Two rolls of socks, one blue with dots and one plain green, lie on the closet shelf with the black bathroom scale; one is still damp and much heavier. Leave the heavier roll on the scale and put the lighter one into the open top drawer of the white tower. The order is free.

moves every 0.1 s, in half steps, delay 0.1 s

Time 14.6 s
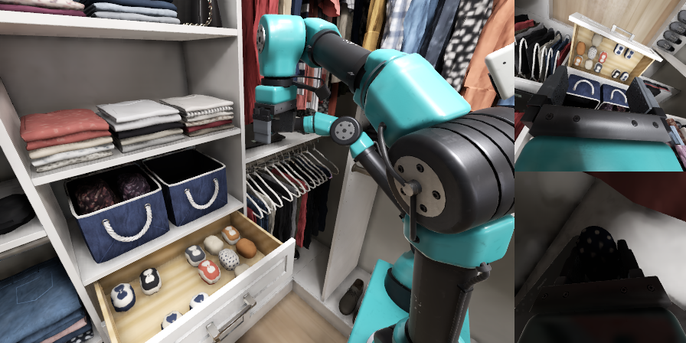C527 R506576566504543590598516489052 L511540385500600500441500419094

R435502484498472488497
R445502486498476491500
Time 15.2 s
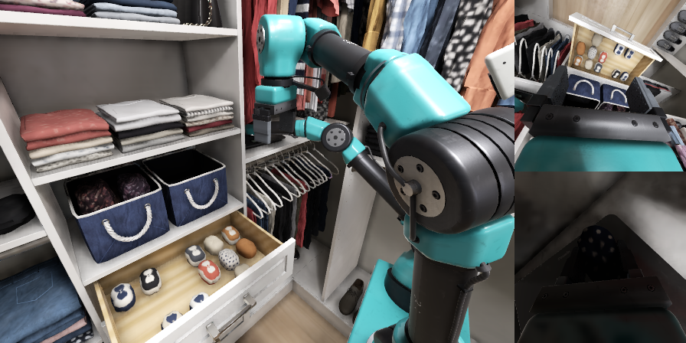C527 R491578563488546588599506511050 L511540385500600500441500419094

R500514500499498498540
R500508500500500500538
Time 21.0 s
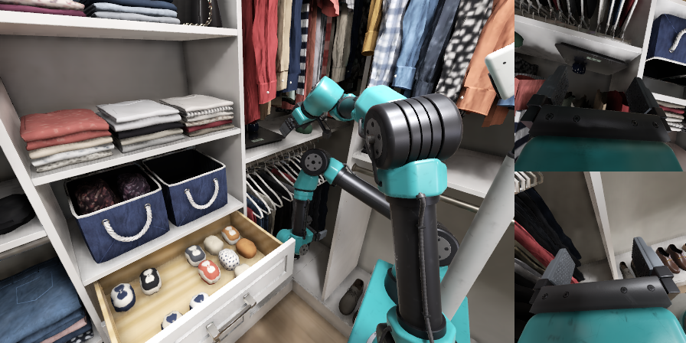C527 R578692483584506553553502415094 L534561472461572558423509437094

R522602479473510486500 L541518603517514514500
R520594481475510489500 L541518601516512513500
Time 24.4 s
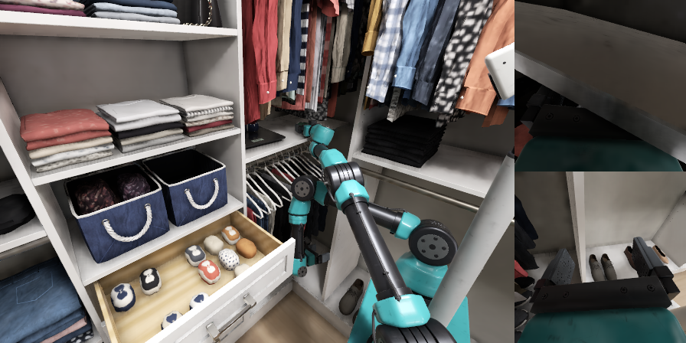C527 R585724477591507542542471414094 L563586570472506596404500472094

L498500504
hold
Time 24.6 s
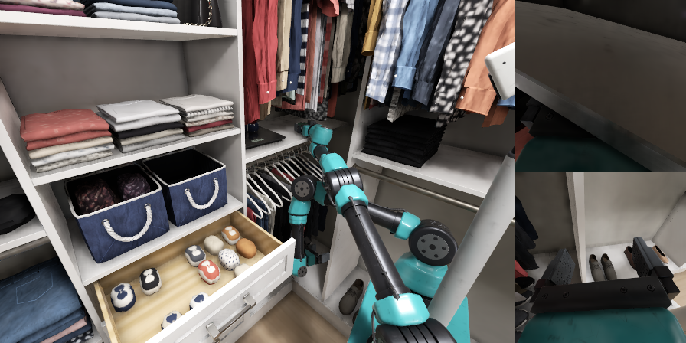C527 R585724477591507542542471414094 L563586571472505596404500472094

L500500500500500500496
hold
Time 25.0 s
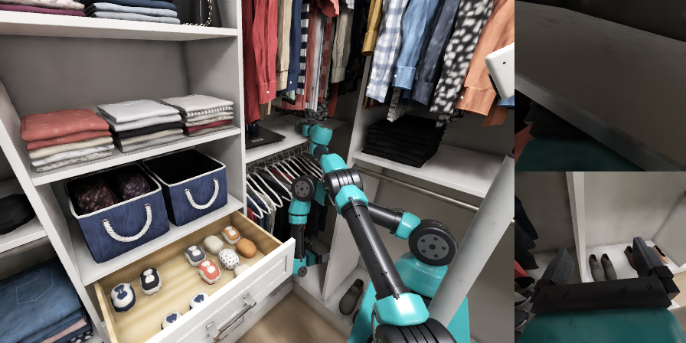C527 R585724477591507542542471414094 L563586571472505596404500472089

L500500500500500500496
L500500500500500500496
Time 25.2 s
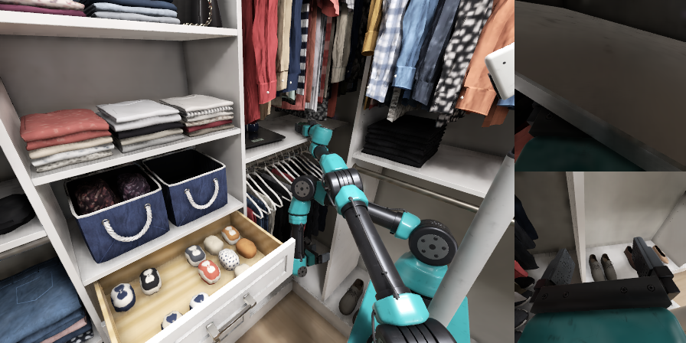C527 R585724477591507542542471414094 L563586571472505596404500472085

L500500500500500500496
L500500500500500500496
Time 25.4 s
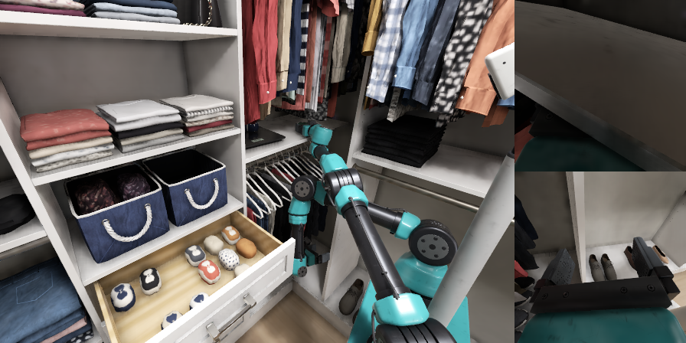C527 R585724477591507542542471414094 L563586571472505596404500472081

L500500500500500500496
L500500500500500500496
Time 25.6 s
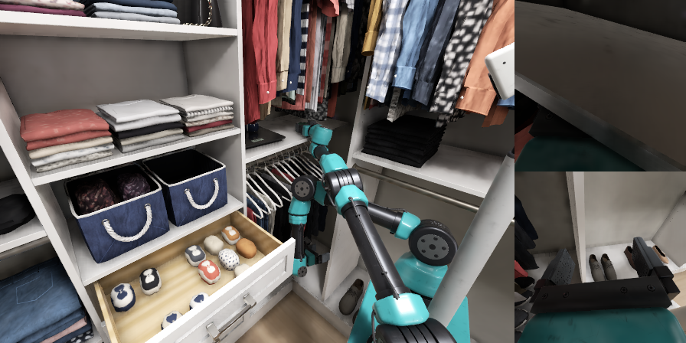C527 R585724477591507542542471414094 L563586571472505596404500472078

hold
L500500500500500500496
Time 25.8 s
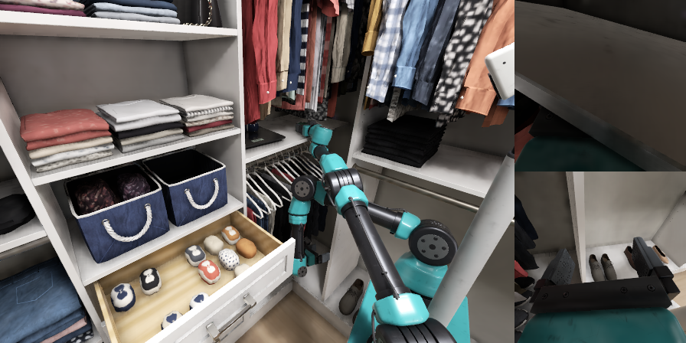C527 R585724477591507542542471414094 L563586571472505596404500472075

hold
L500500500500500500496
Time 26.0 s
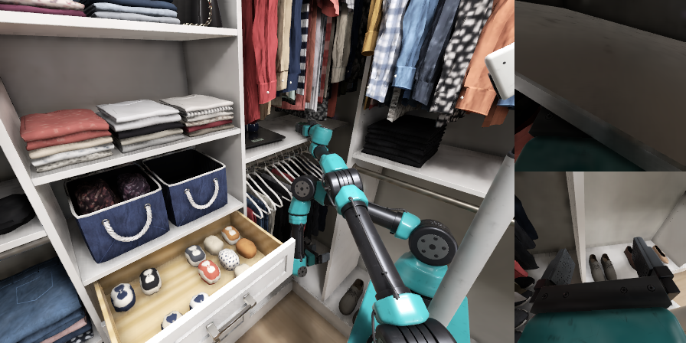C527 R585724477591507542542471414094 L563586571472505596404500472074

hold
L500500500500500500496
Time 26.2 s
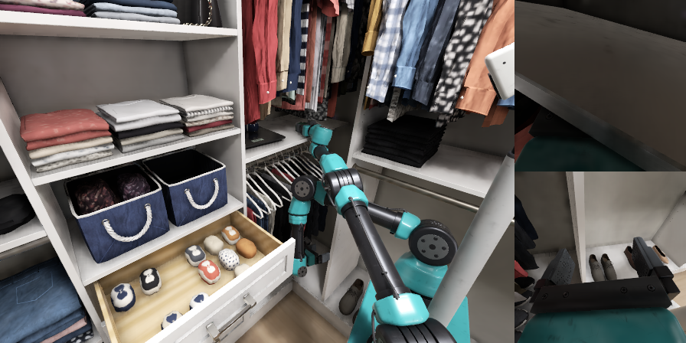C527 R585724477591507542542471414094 L563586571472505596404500472071

hold
L500500500500500500496
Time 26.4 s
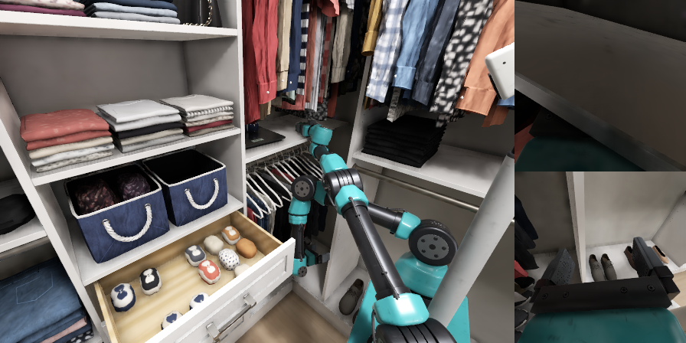C527 R585724477591507542542471414094 L563586571472505596404500472069

hold
L500500500500500500496
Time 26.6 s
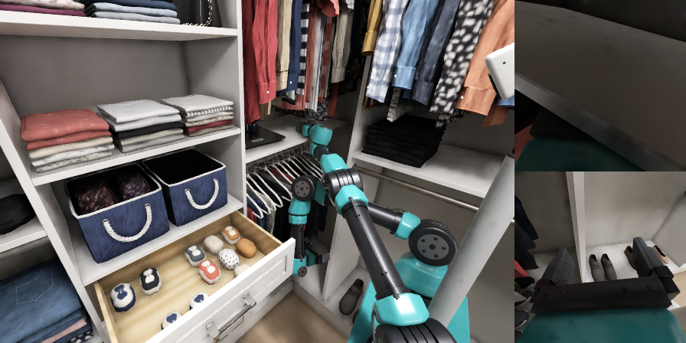C527 R585724477591507542542471414094 L563586571472505596404500472068

hold
L500500500500500500496
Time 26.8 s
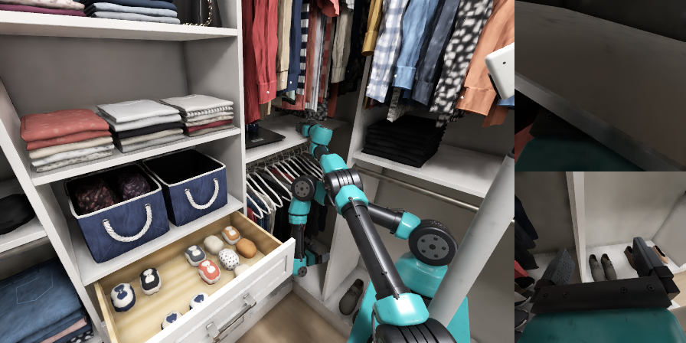C527 R585724477591507542542471414094 L563586571472505596404500472066

L500500500500500500506
L500500500500500500506
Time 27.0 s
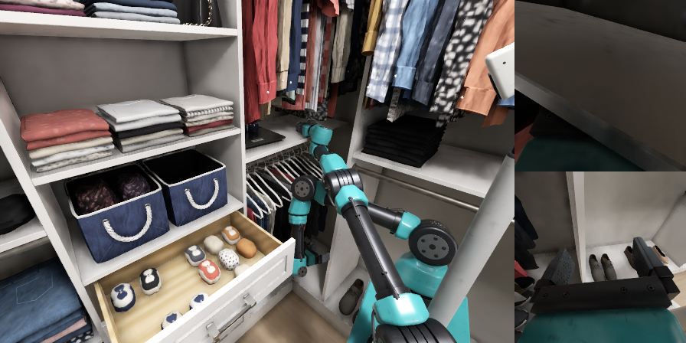C527 R585724477591507542542471414094 L563586571472505596404500472064

L500500500500500500506
L500500500500500500506
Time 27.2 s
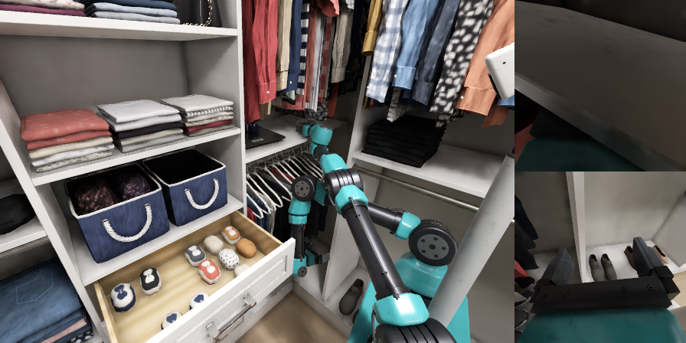C527 R585724477591507542542471414094 L563586571472505596404500472063

L500500500500500500506
L500500500500500500506
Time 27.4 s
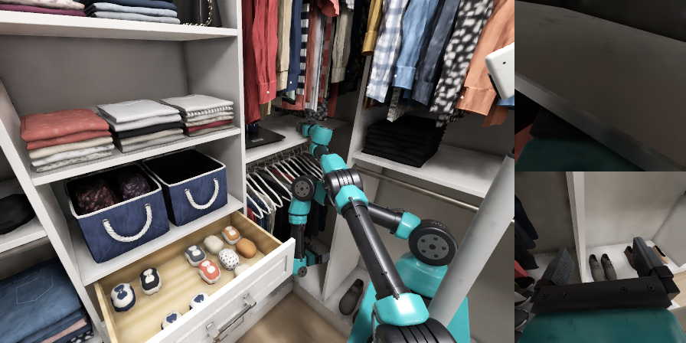C527 R585724477591507542542471414094 L563586571472505596404500472062

L500500500500500500506
L502498499500500500506
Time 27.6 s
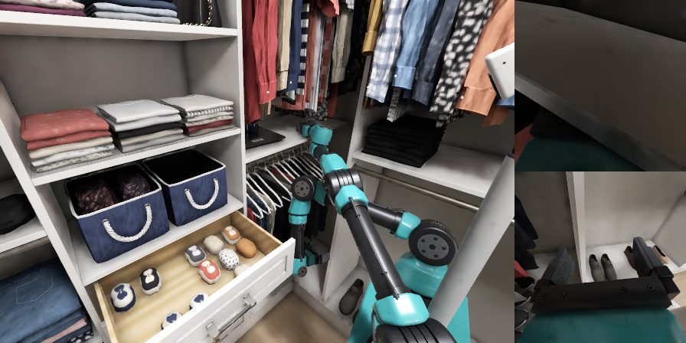C527 R585724477591507542542471414094 L563586571472505596404500472060

L504494486497500500506
L507490468497498500506
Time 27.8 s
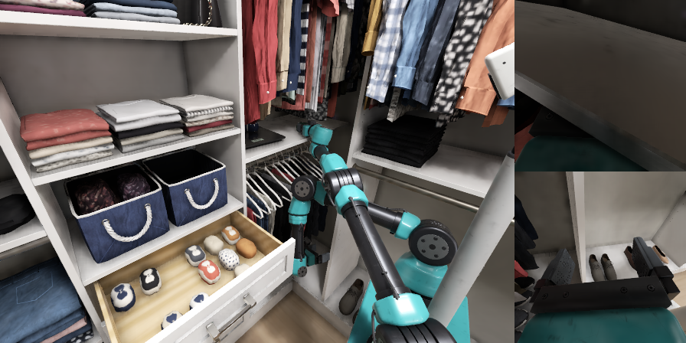C527 R585724477591507542542471414094 L563586570472506596404500472059

L506484454496498498506
L502484446493498498506
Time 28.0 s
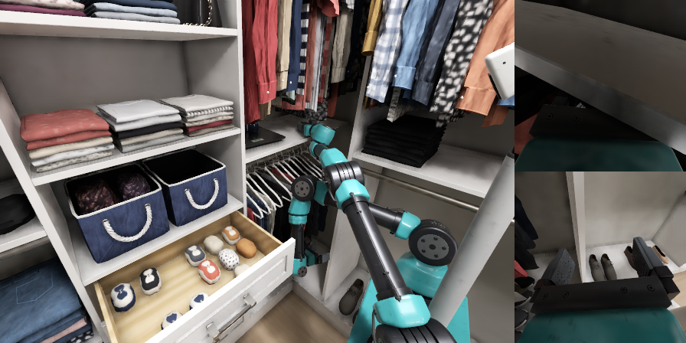C527 R585724477591507542542471414094 L564584567471506595404500471058

L487482443486492496506
L470482442481488492506
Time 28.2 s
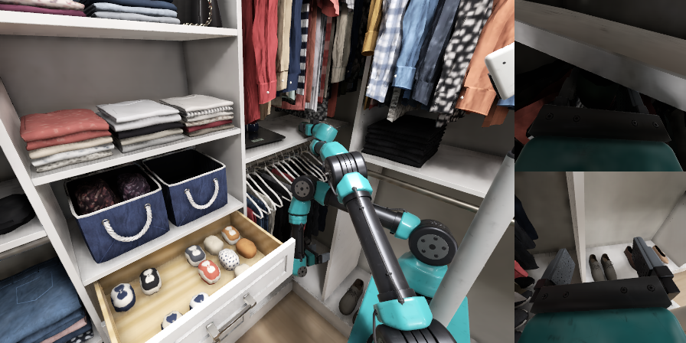C527 R585724477591507542542471414094 L564582561470509595405500469057

L454482437477484491506
L438482434475482492506
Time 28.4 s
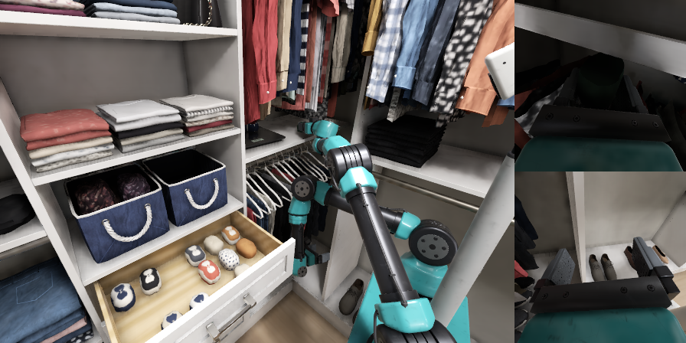C527 R585724477591507542542471414094 L560580554465518592406500465057

L427480436477484491506
L420482444478484489506
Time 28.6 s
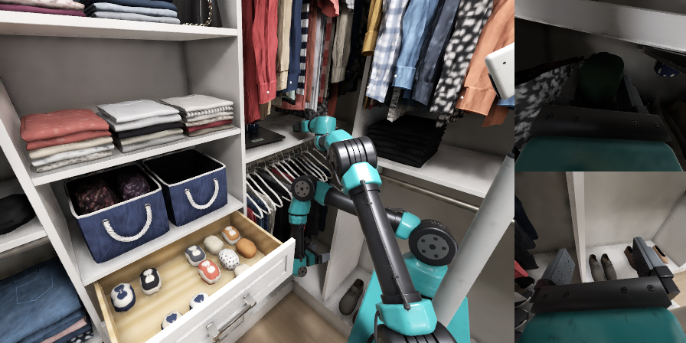C527 R585724477591507542542471414094 L550578545460529587409500458056

L416482448481484490500
L414482452482484491506
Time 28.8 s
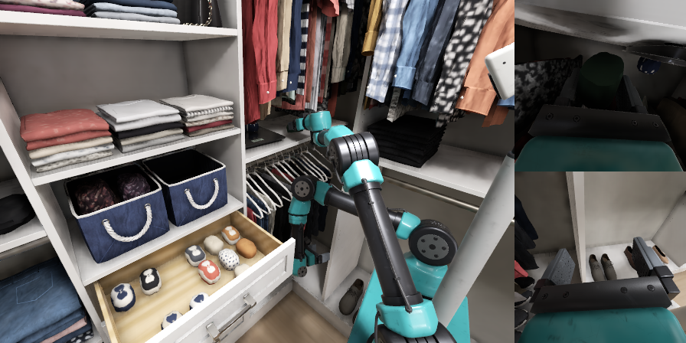C527 R585724477591507542542471414094 L541576539456537582412501453055

L415488463485486491500
L421490477488488495506
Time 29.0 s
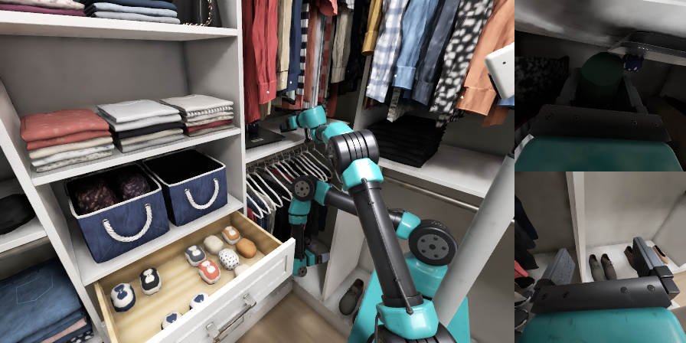C527 R585724477591507542542471414094 L534575536454542578414500449055

L428494492492492496500
L430498500493494495506
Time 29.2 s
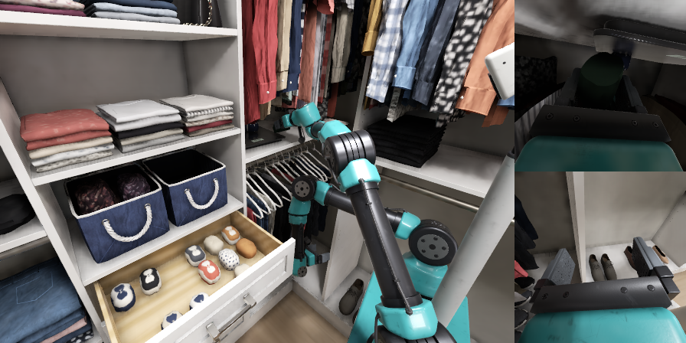C527 R585724477591507542542471414094 L524574534451546575416500446055

L429500504496494495500
L434500508496494495500
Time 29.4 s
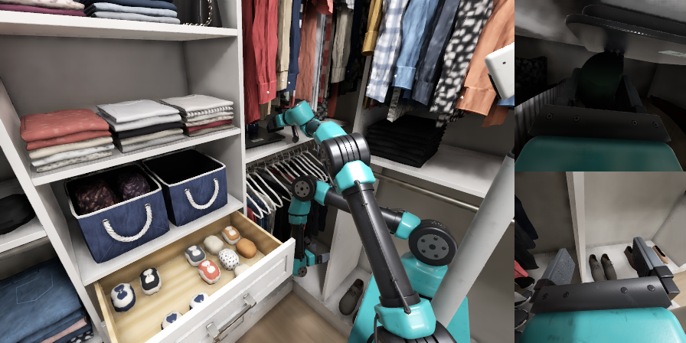C527 R585724477591507542542471414094 L517574534451547573417500444055

L435500507497494497506
L461504506499496498500
